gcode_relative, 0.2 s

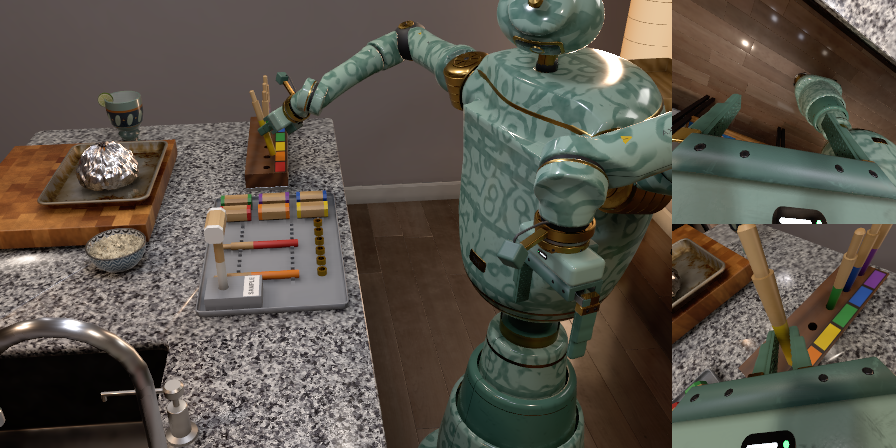R 404 -653 139, 42 -69 -59, -82 -56 7, 17. L 297 402 272, 0 0 -100, 0 -100 0, 110. Base. Camera 776 964 837, -28 -81 -52, -94 34 -2

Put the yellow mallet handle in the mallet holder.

T1 G91 G1 X-17.6 Y-22.5 Z1.3 A-3.6 B-5.1 C-2.6 S0.0
